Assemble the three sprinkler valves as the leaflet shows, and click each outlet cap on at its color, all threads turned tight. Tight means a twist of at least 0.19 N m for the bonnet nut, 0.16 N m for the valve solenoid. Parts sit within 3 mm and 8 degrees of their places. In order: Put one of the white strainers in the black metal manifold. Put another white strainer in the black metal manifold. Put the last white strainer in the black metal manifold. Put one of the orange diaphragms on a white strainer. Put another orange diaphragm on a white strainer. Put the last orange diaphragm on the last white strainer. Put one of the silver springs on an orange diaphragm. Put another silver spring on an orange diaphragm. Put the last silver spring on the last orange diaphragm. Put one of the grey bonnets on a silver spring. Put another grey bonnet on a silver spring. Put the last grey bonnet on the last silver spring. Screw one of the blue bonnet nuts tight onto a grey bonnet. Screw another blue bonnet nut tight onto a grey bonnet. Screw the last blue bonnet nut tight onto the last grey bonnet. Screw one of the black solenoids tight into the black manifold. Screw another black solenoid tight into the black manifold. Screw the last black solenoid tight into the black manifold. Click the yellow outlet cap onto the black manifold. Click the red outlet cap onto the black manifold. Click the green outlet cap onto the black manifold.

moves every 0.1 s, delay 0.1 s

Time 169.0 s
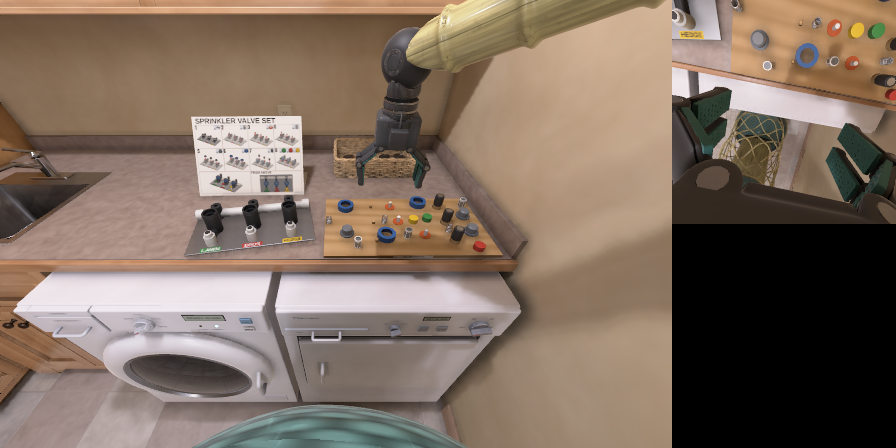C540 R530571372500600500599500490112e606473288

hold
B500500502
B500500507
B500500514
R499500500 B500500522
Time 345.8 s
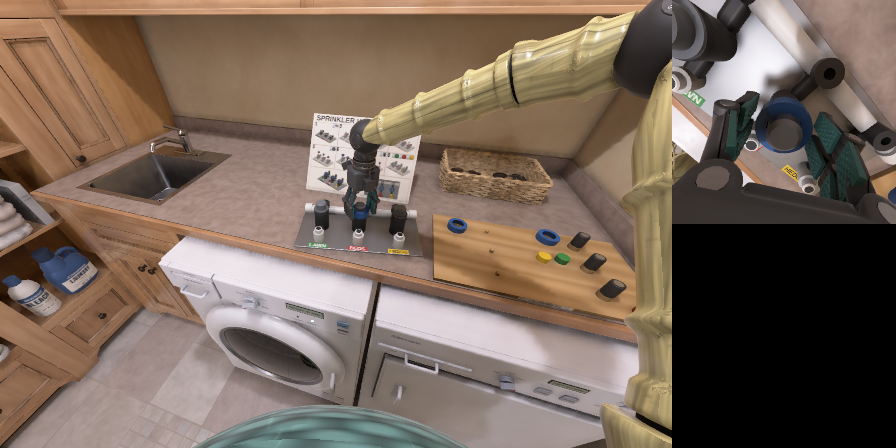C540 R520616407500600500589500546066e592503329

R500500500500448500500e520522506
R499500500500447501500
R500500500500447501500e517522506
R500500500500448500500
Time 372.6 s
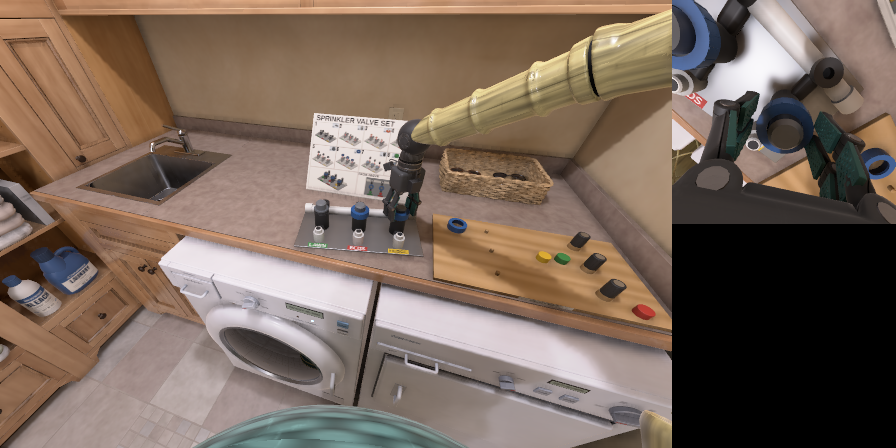C540 R551615403500600500590500544066e607497317

R500500500500448501500e524522503
R499500500500448500500
R499500499500448500500e520522503
R499500499500448501500
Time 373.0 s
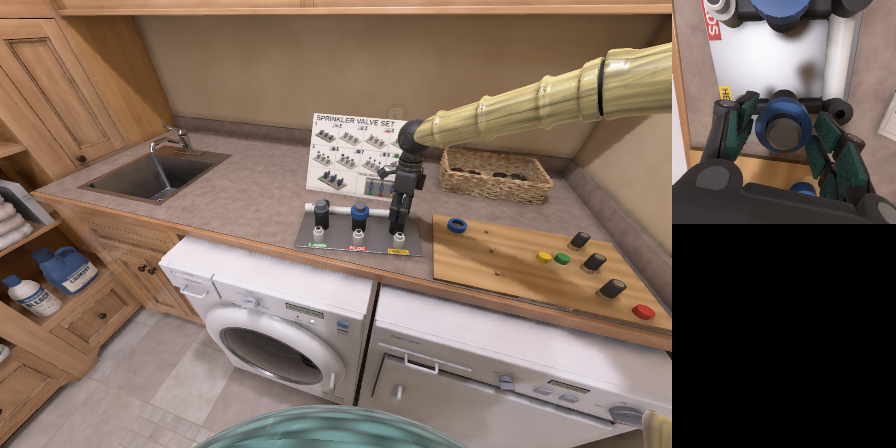C540 R551615403501600500532500595066e617506318

R500500500500448501500
R500500500501448500500e516520502
R499500500501448500500
R500500499500448501500
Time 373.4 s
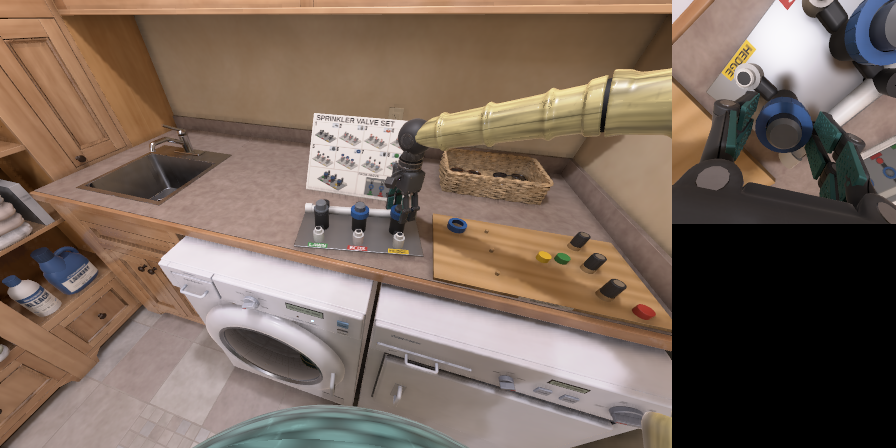C540 R551615403500600500456500590066e625514319

R500499500500451500500e511517502
R499500500500462500500
R499500500500475500500
R499500499500488500500
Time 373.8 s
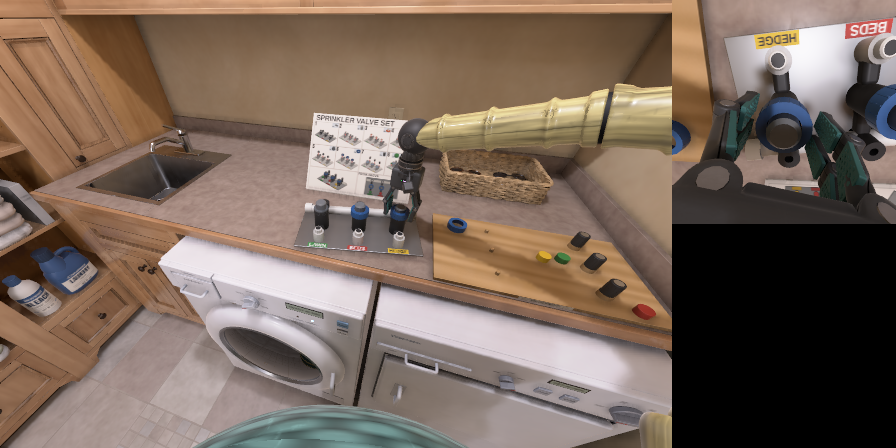C540 R551615403500600500411500545066e629521320

hold
hold
R500500500500500500460
R500500500500500500460
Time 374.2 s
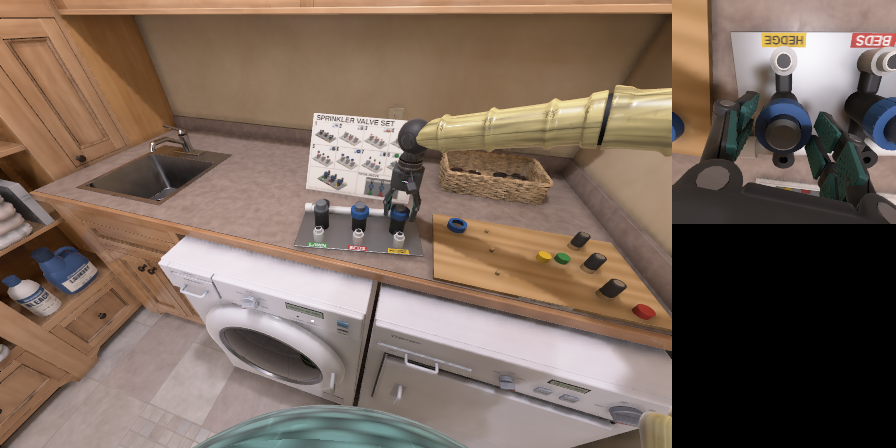C540 R551615403500600500408500539061e629522320

R500500500500500500460
R500500500500500500490
R500500500500504500490
R500500500500513500490
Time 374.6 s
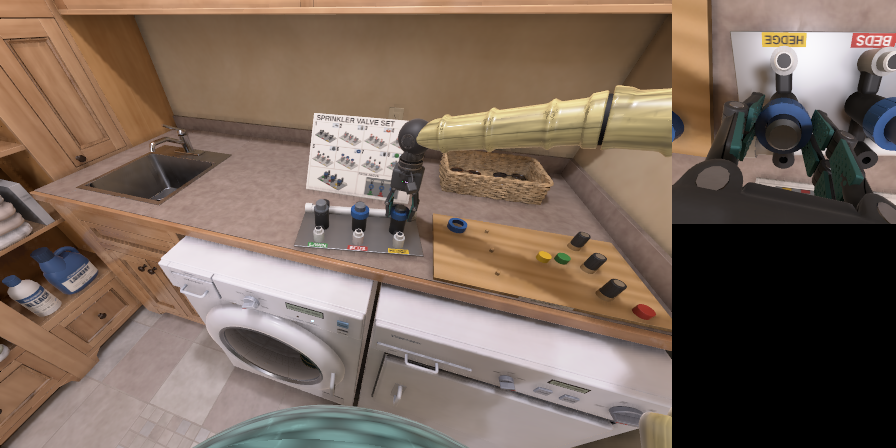C540 R551615403500600500408500540055e629522320

R500500500500525500500e496494500
R500500500500539500500
R500500500500548500500e490485498
R500500500500552500500
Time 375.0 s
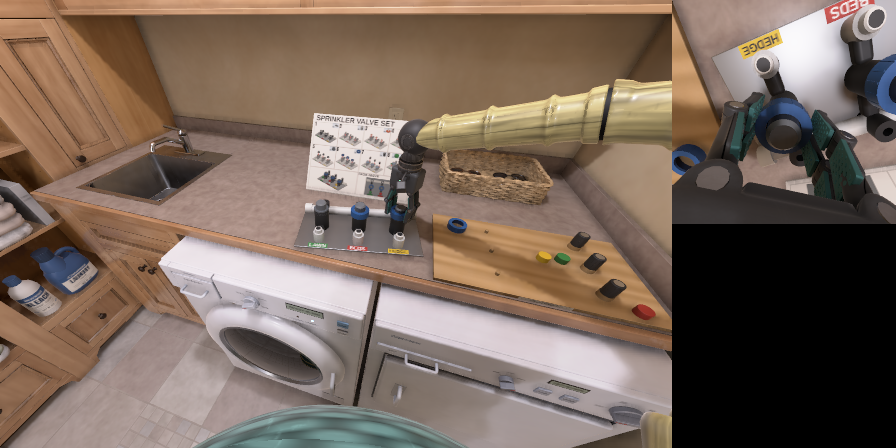C540 R551615403500600500442500582055e626517319

R501500500500552500500e487483498
R500500500499552500500
R500500500499552499500e484481498
R501500499499552499500
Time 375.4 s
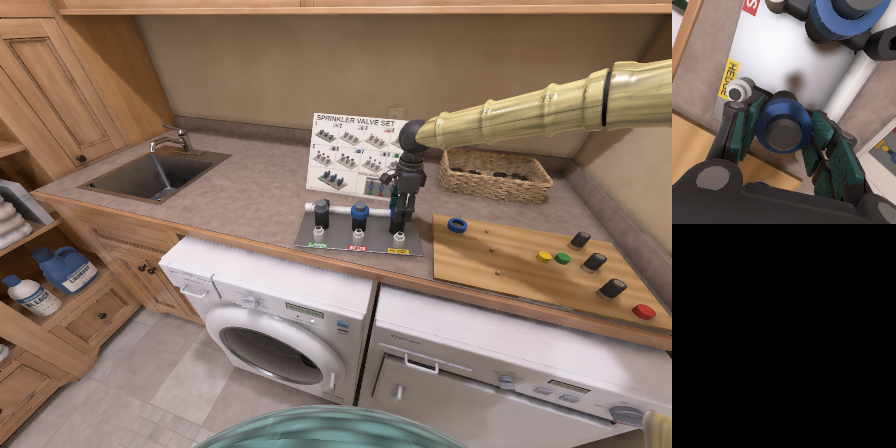C540 R551615403499600500507500600055e622511318

R501500499499552499500e481480498
R500500499499552499500
R500500499499552499500e477480498
R500501499499552500500
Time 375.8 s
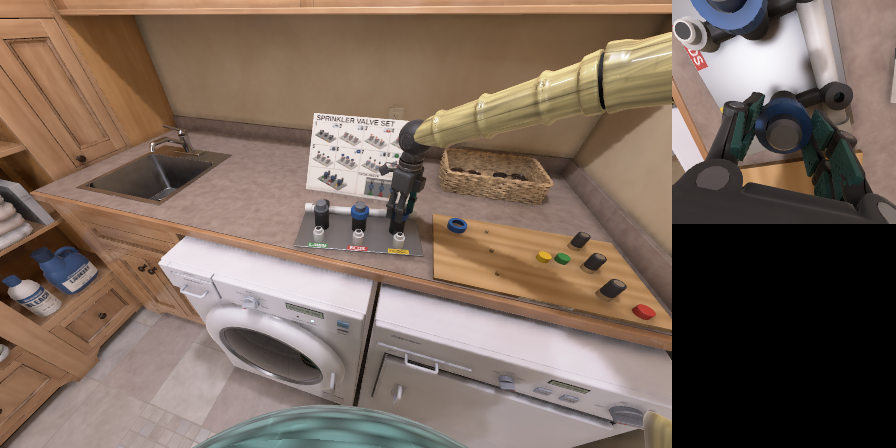C540 R551615403500600501575500566055e614502317

R500501499499552500500
R500501499498552500500e470480499
R500501499499552500500
R499501499499552500500e468482498
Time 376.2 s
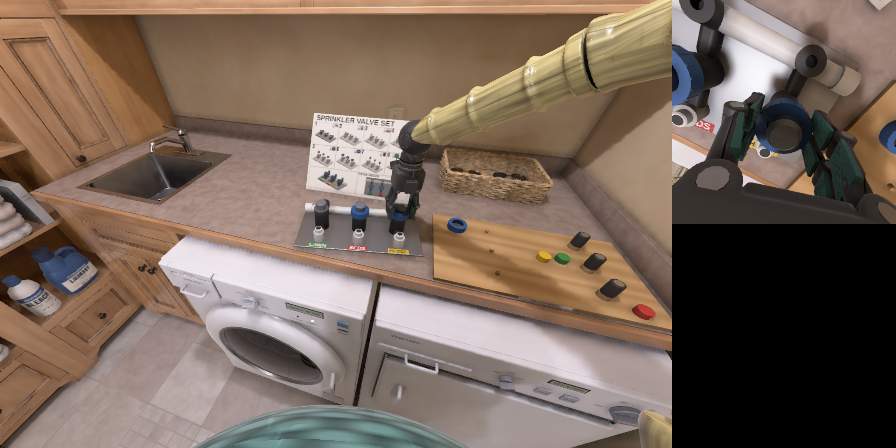C540 R551615403500600500600500493055e602493316

R499501499499552500500
R499501499499552500500e464484498
R499501499499551500500
R499501499499551499500e461487498
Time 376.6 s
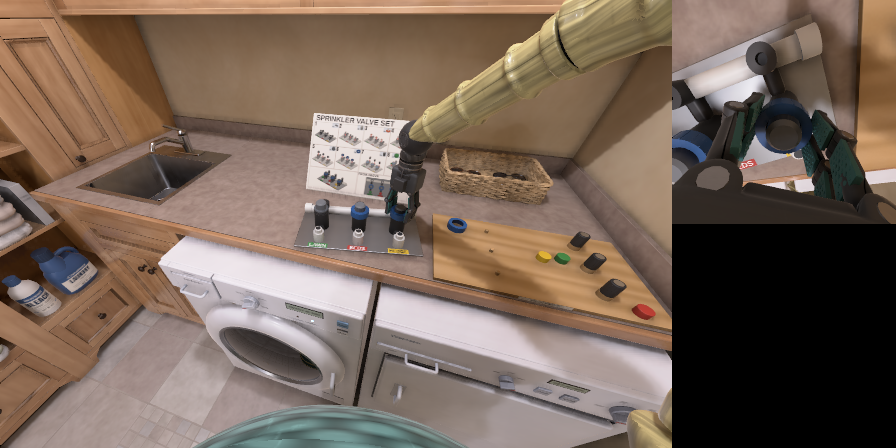C540 R551615403500600500566500425055e588485315

R499501499499552499500
R499501499499552499500
R499502500499552499500e457492500
R499502500499552499500
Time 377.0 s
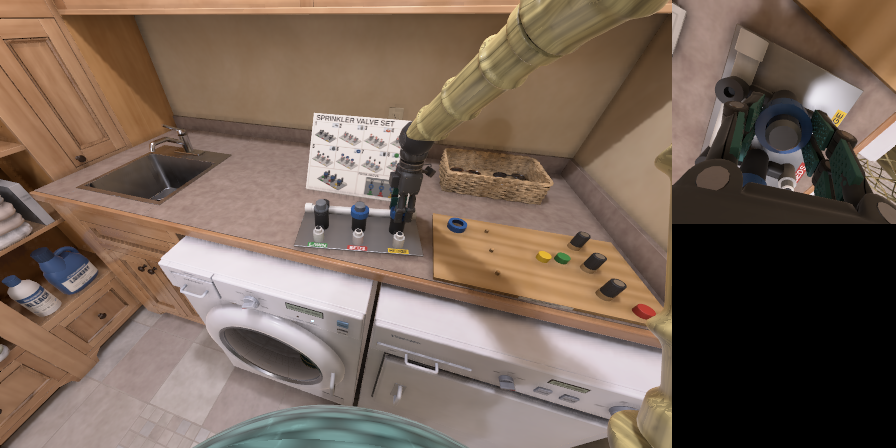C540 R551615403499600501484501401055e567479313

R499502500499552499500
R499502500498551499500e457500500
R499502501498551499500
R499502501499552500500
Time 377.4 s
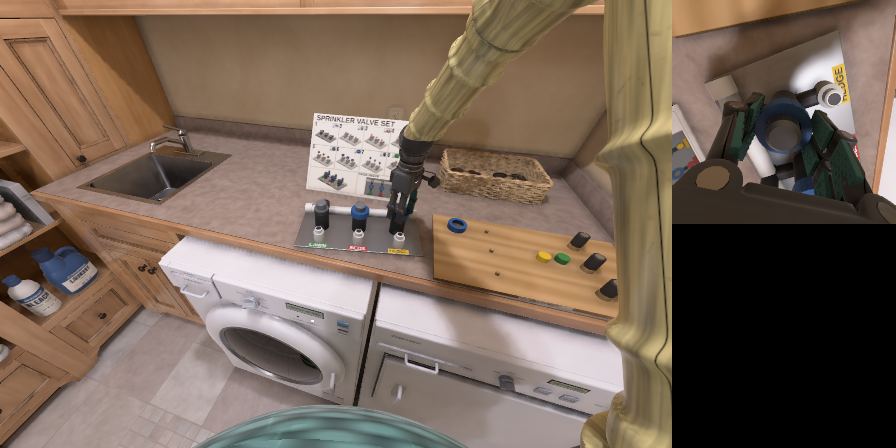C540 R551615403500600501425501433055e553478313

R499502501499548500500e462506501
R499502501499537500500
R500502501500525500500
R500502501500512500500
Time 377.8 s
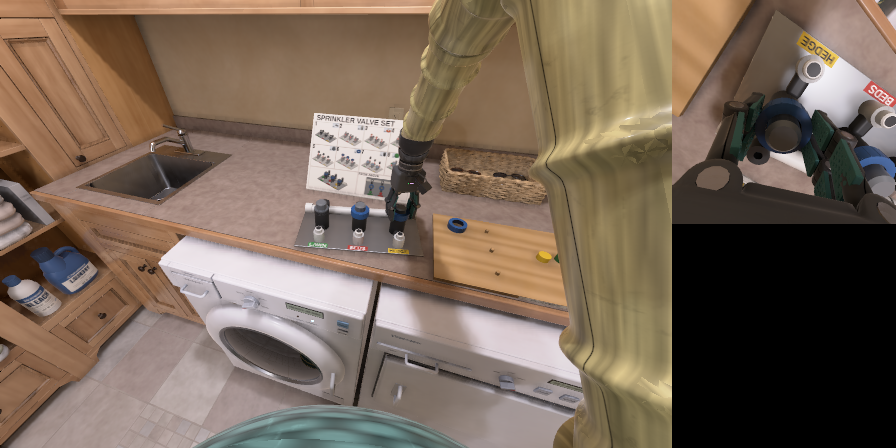C540 R551615403500600500400500491055e536480313

hold
hold
R500502501500500500511
hold
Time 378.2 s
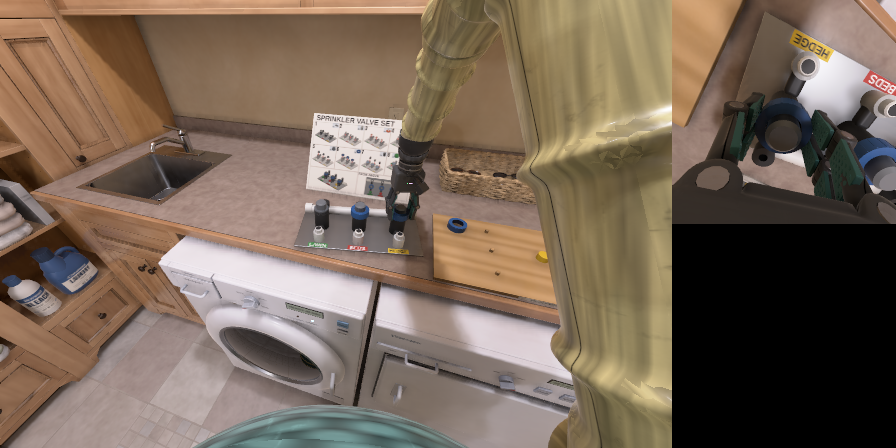C540 R551615403500600500400500498055e533480313

hold
hold
R500499499500496500500
R500499499500487500500
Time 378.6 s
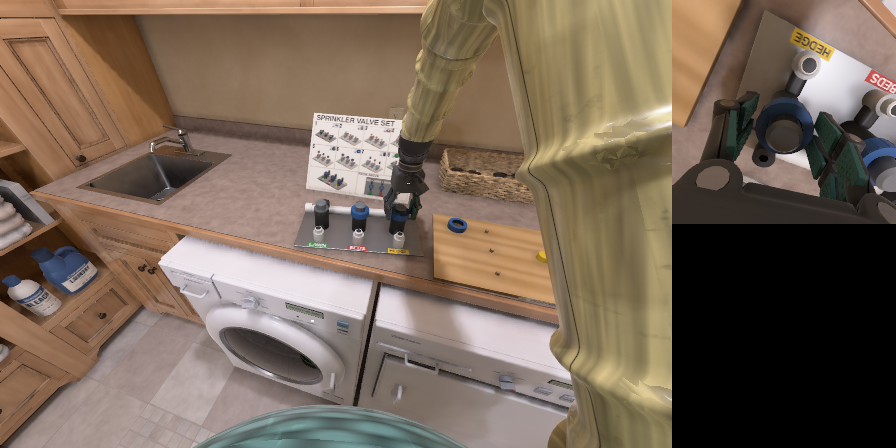C540 R551616403500600500400500496066e534480313

R499500500500475500500
R499500500500462501500e534495501
R500500500500452501500
R501500500500449500500e544497501
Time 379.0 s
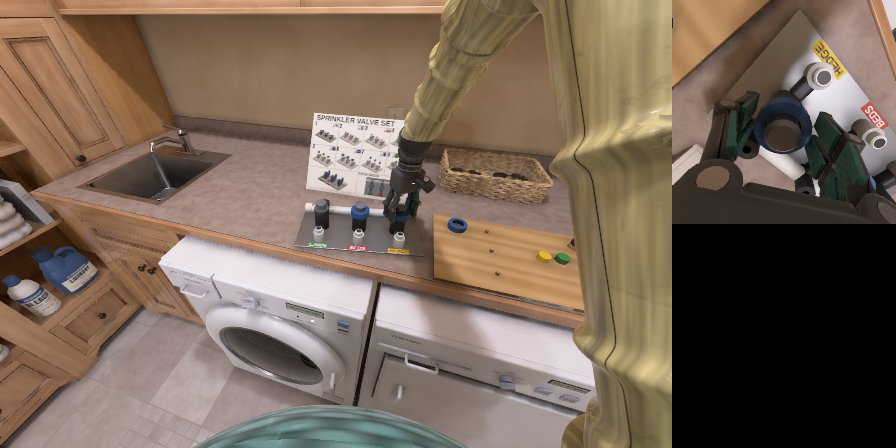C540 R551616403500600500411500454066e542479313

R500500500500449500500
R499499500500449501500
R499499500500449501500
R500499499500449500500e543506502
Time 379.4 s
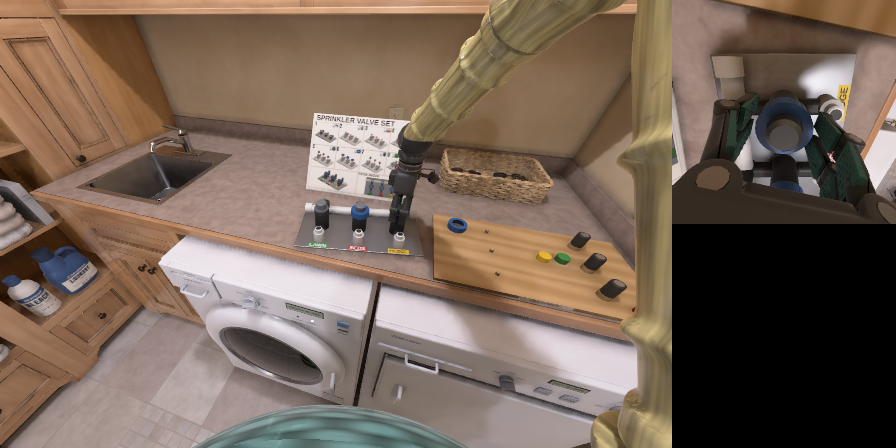C540 R551616403500600500478500402066e564479314

R500500499500449500500
R500500500500449501500
R499500500500449501500
R499500500500449501500e540515503
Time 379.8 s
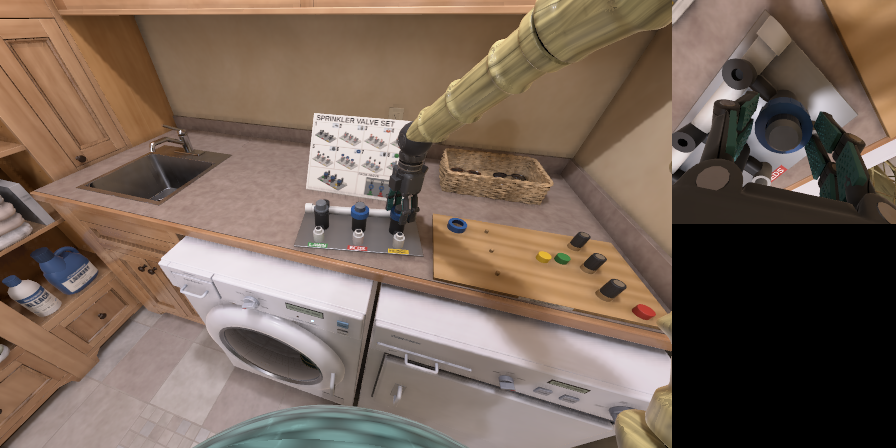C540 R551616403500600500553500415066e582483315

R500500500500449500500
R500500500500449500500e538518503
R499500499500449500500
R500500500500449501500
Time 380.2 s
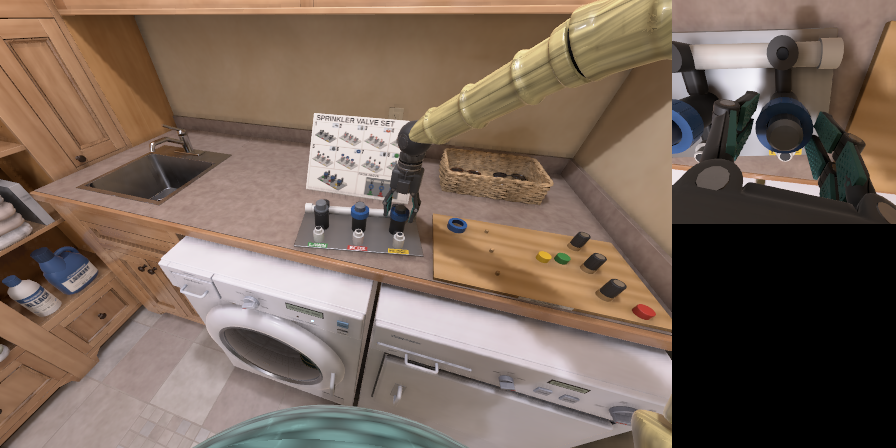C540 R551616403501600500594499467066e594488316

R500499500500449501500e532521503
R499500500500449500500
R499500499500449500500e527522503
R499500499500449501500
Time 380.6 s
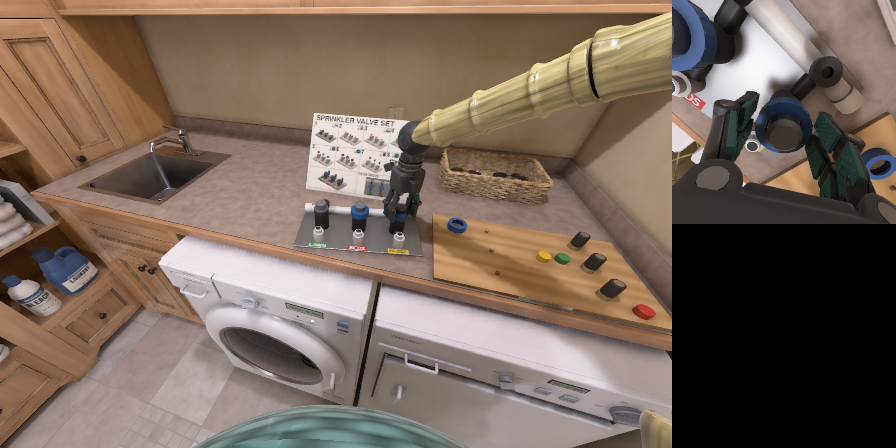C540 R551615403501600500586500551066e610499317

R500500500500448501500
R500500500500448500500e521521503
R499500500500449500500
R500500500500449501500
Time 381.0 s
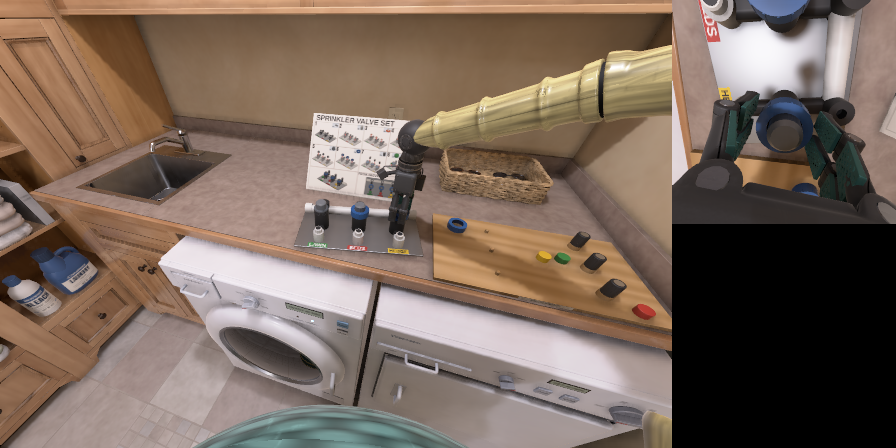C540 R551615403500600500534500594066e617506318

R500500500500449501500e517520502
R500500499500449500500
R500500500501449500500e514519502
R499500500500449500500
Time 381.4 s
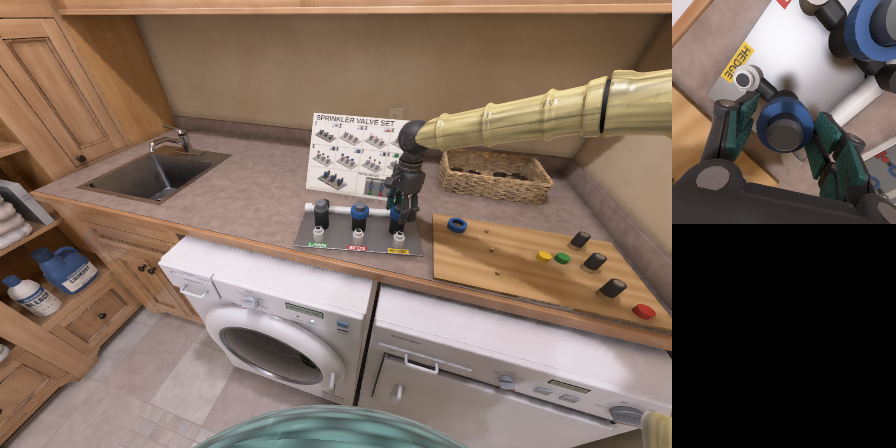C540 R551615403500600500459500591066e624514319

R499500500500452500500e511517503
R499500500500463501500
R500500500500475501500
R500500499500488500500
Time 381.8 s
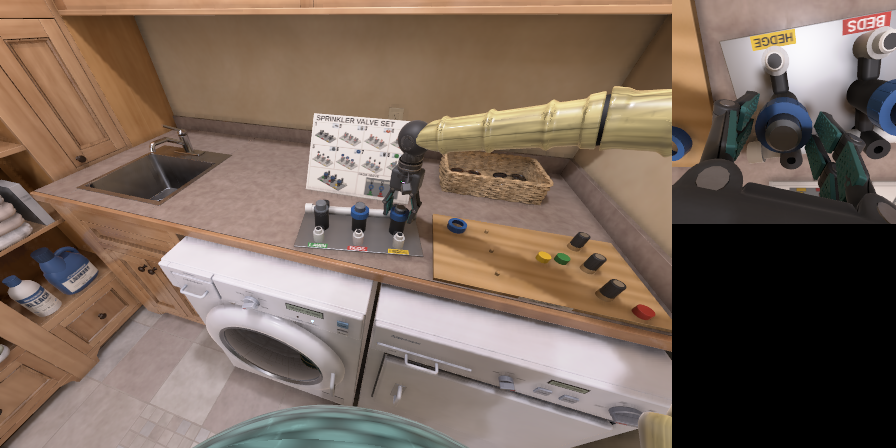C540 R551616403500600500413500550066e629522320

hold
hold
R499499500500500500460
R500500500500500500460
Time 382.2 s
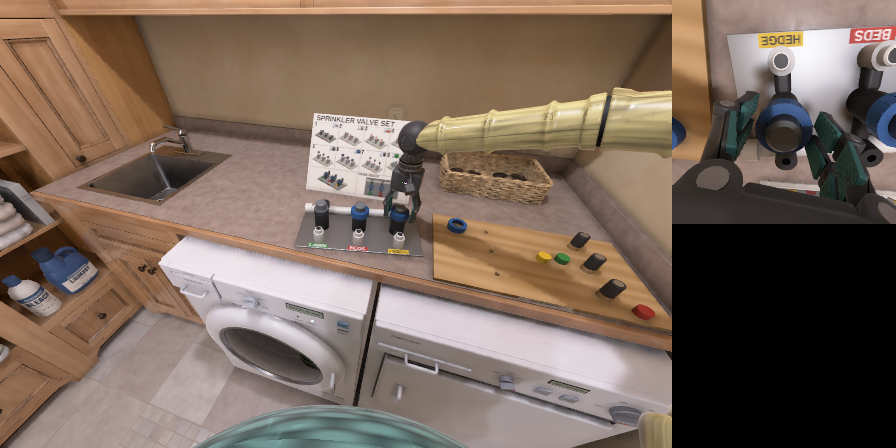C540 R551616403500600500410500544066e629522320

R500500500500500500460
R500500500500500500490
R500500500500504500490
R500500500500514500490
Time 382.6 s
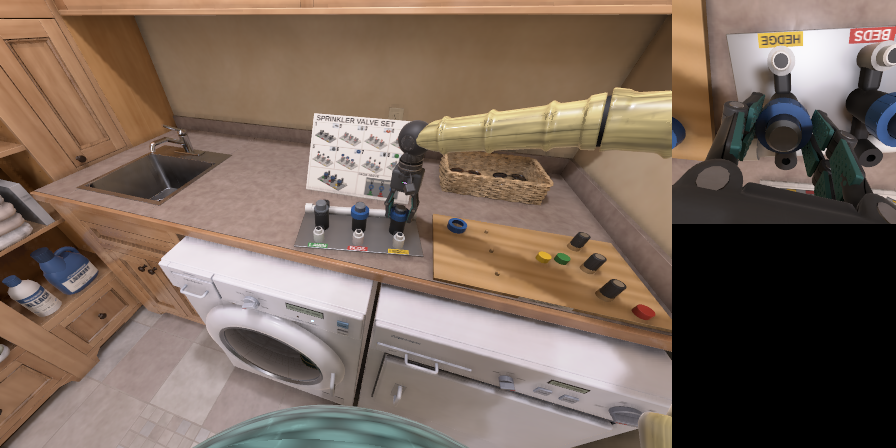C540 R551616403500600500411500546055e629522320

R500500500500526500500e496494499
R500500500500539500500
R500500500500549499500e490485498
R500500500500553499500
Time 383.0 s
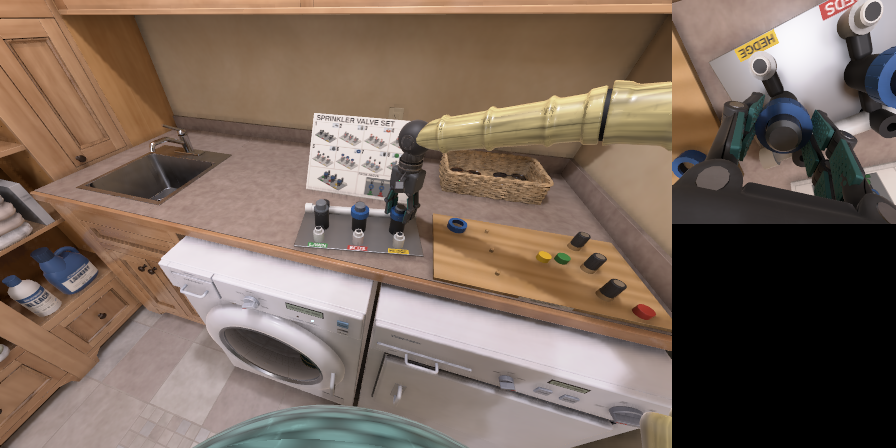C540 R551616403500600500448500585055e627517319

R501500500500554499500
R501501499499555499500e485480498
R500501500499555499500
R501501499499555499500e481480498
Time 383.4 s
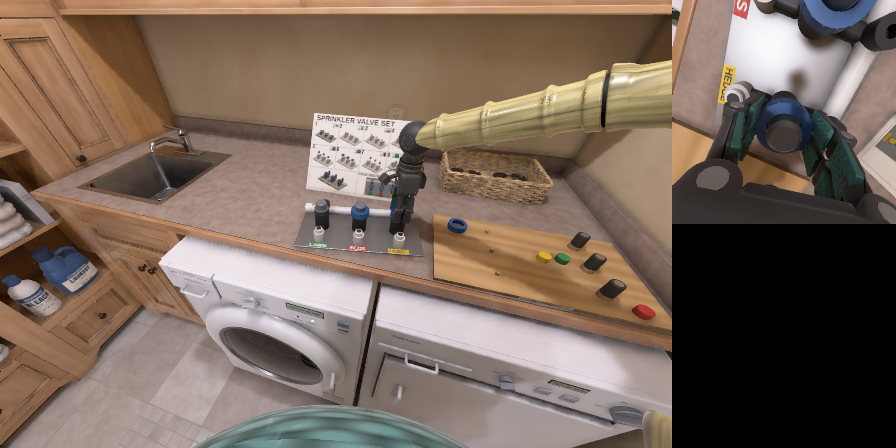C540 R551616403500600500527500596055e620509318

R501501499499555499500
R501501499499554499500e478479497
R500501499499554500500
R501501499499555500500
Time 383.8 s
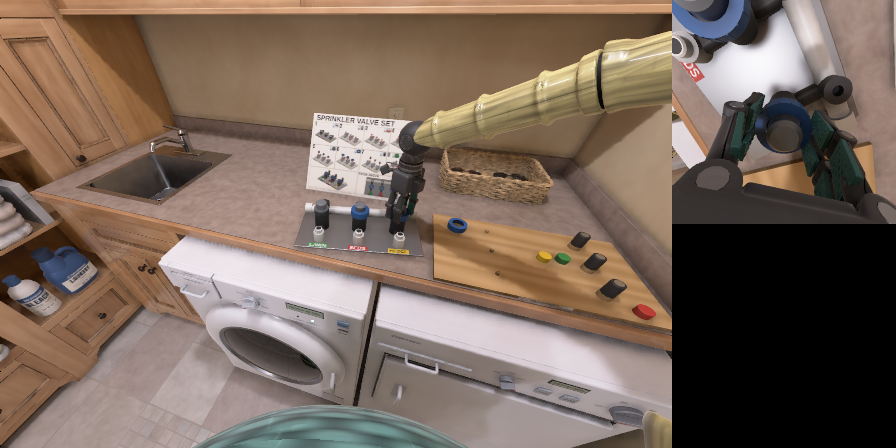C540 R551616403500600501584500555055e613502317

R500501499498555500500e471479498
R500501499498555500500
R500501498499555500500e467480498
R499501498499555500500
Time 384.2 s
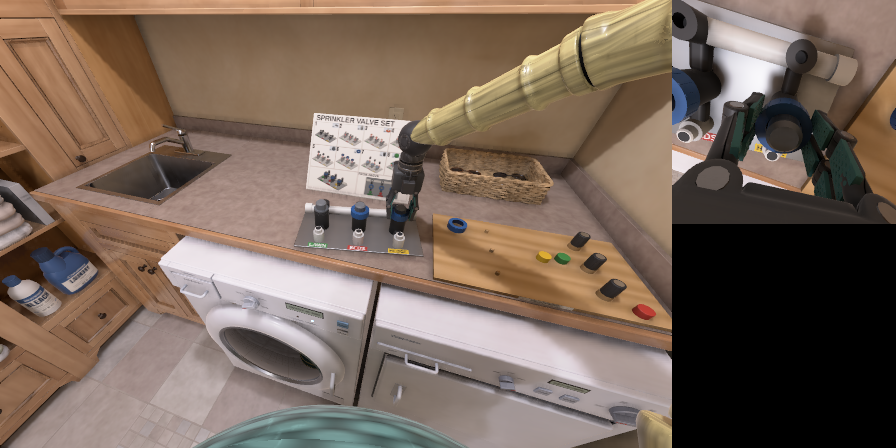C540 R551616403500600500597500476055e600492316

R499501498499555500500e463483498
R499501498499554499500
R499501498499554499500e460486498
R499502499499555499500
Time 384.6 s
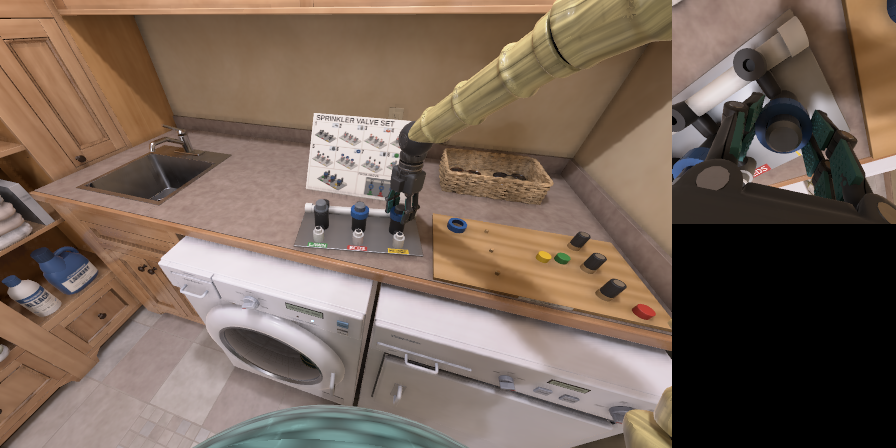C540 R551616403500600500548500412055e584484315

R499502499499555499500
R499502499499555499500e454492499
R499502499499554499500
R499502499498554499500
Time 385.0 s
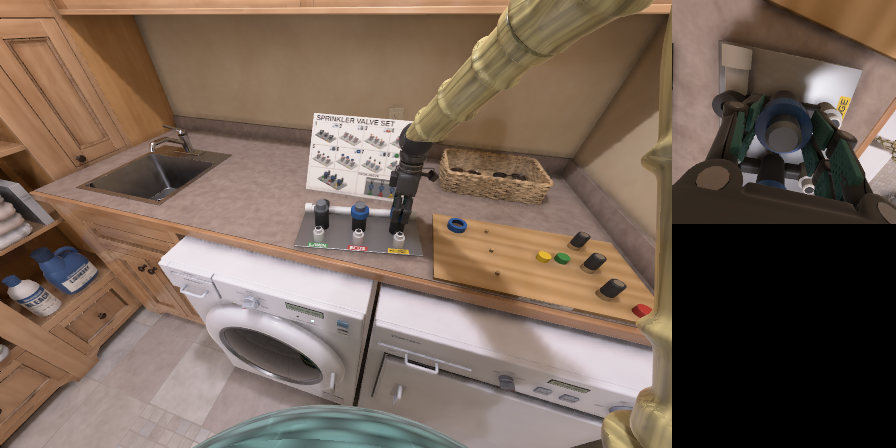C540 R551616403499600501468501405055e567479314

R499502499498555499500e454500501
R499502500498555500500
R499502500499552500500
R499502500499541500500
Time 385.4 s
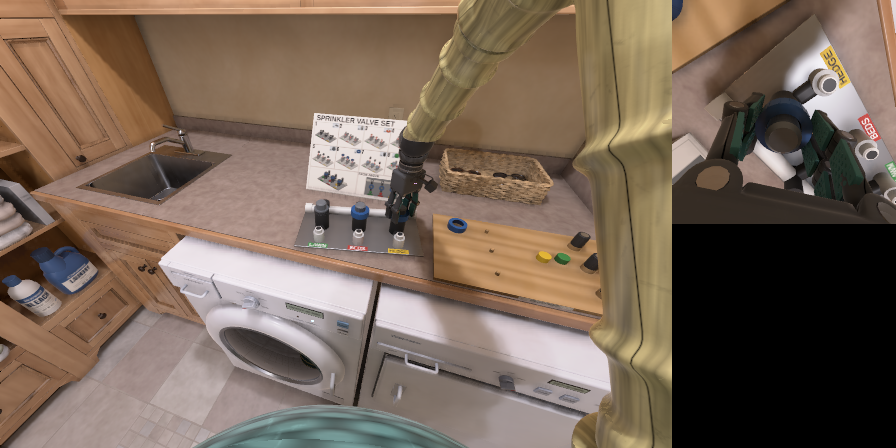C540 R551616403500600501409500459055e547478313

R499502500499527500500
R500502500499513500500
R500502500499504500500
hold
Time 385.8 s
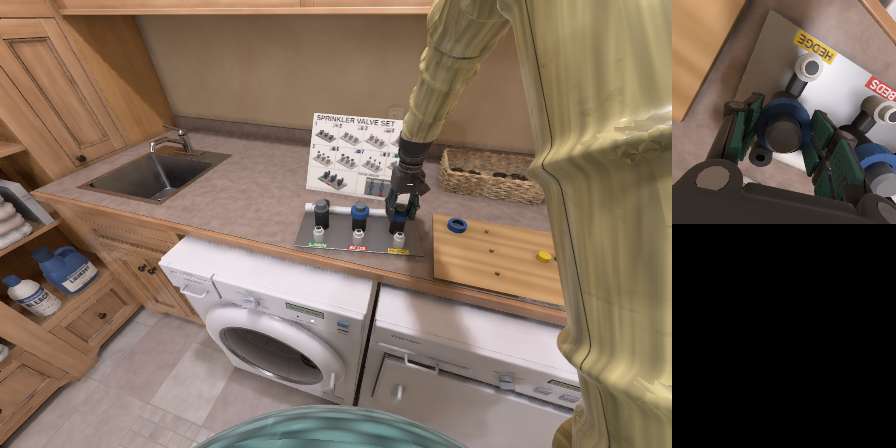C540 R551616403500600500400500492055e536480313

hold
R500502500499500500511
hold
Re505500501
R500500500500499500500
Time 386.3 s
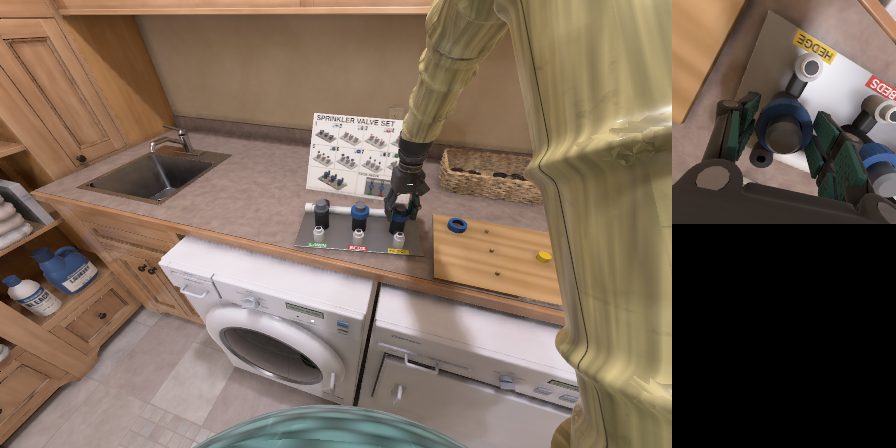C540 R551616403500600500400500493066e536480313

R499499500500497500500
R499500500500488500500
R499500500500476500500
R500500499500462501500
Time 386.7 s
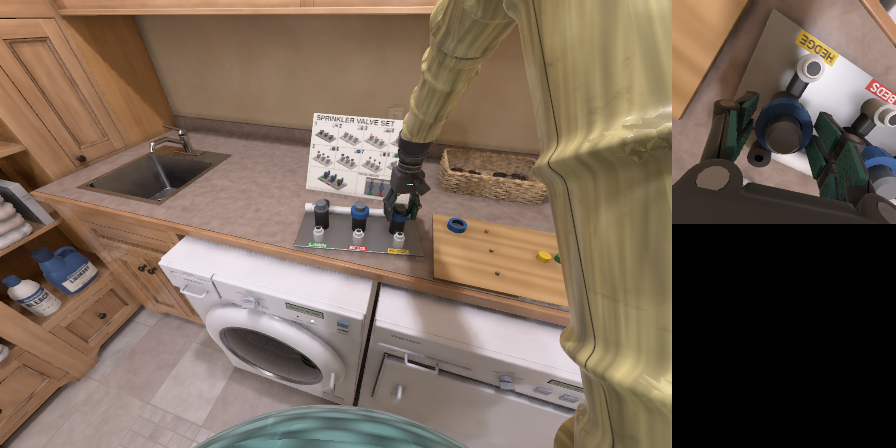C540 R551616403500600500401500485066e538480314

R500499499500452501500e541496500
R501499499500448501500
R500500500500448500500
R499500500500448500500e543503502
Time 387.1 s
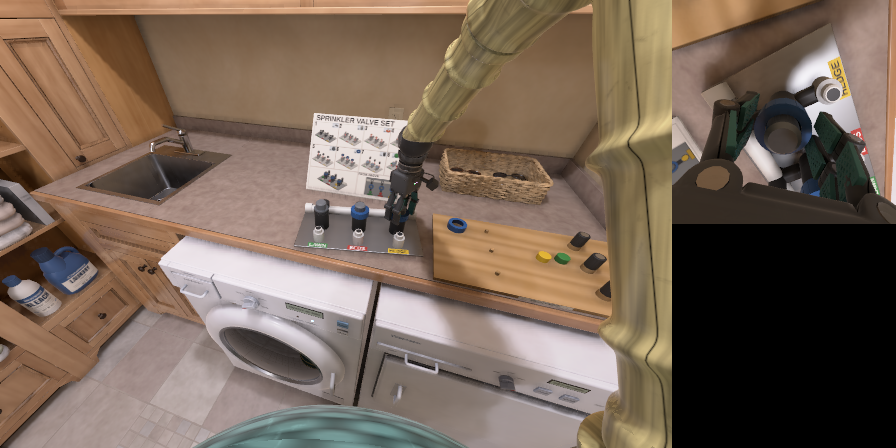C540 R551616403500600500439500421066e557479314

R499500500500448501500
R501500500500448501500
R500500500500448501500e542510502
R498499500500448501500
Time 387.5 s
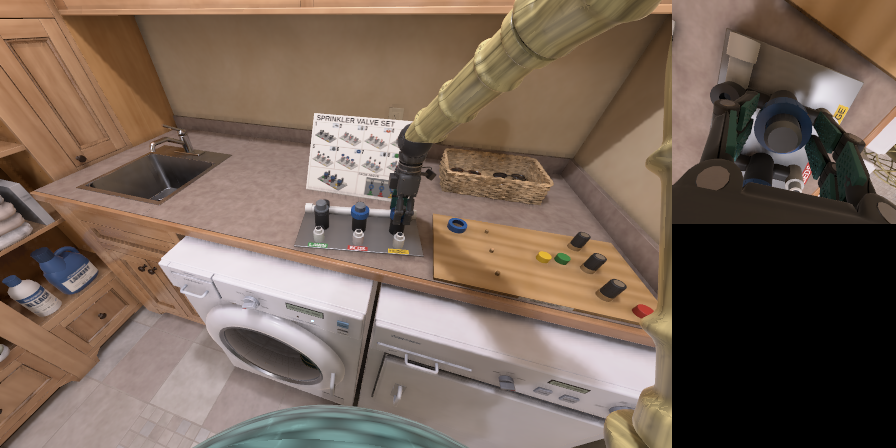C540 R551617403500600500513500401066e576482315

R499499500500451500500e539513502
R501500500501461500500
R501500500500474500500
R499500499500487500500
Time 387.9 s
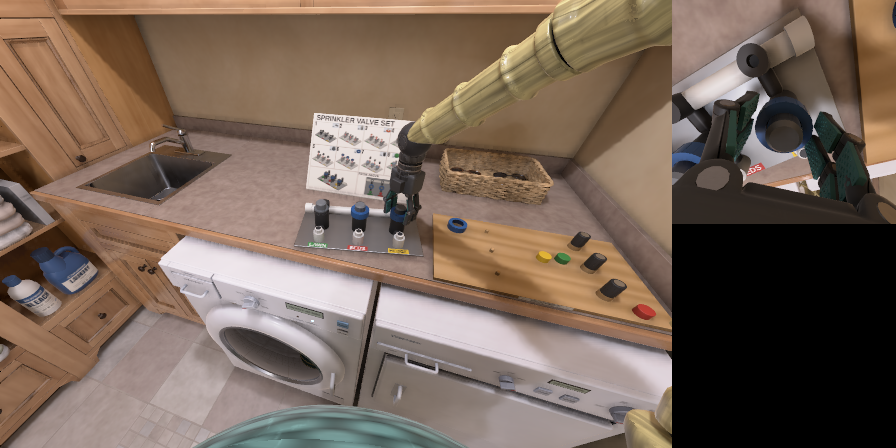C540 R551616403500600500568500426066e587485315

hold
hold
R500500500500501500460
R500500500500501500460
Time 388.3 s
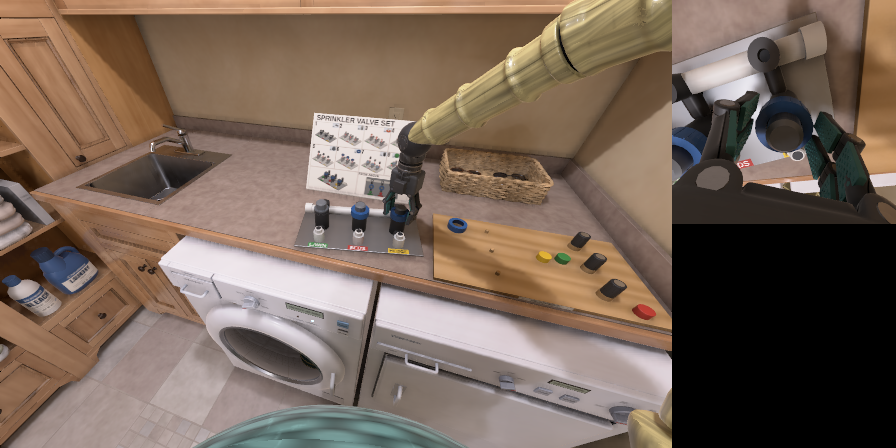C540 R551616403501600500576500435066e590486315

R500500500500500500460
hold
R500500500500500500460
R500500500500500500490
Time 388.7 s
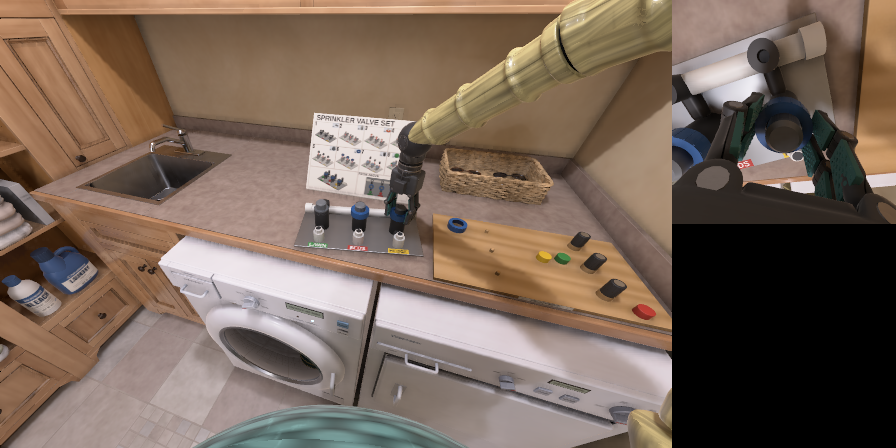C540 R551616403500600500576500435055e590486315

R500500500500503500490
R500500500500512500490
R500500500500524500500
R500500499499538500500e475490499
